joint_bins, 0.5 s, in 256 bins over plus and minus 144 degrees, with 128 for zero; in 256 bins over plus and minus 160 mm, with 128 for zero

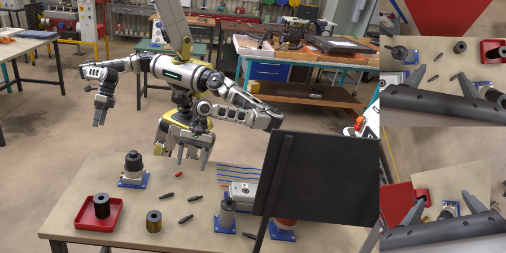R joints 78 40 -72 118 -117 90 128, 463 -103 224, 45 12 -89, -70 -56 -43, 90. L joints 41 77 -34 127 -116 90 62, 414 355 210, 41 15 -90, 34 -94 0, 78. Torso joints 453. Base. Camera 1097 807 822, -72 -50 -49, -60 80 7

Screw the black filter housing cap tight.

done
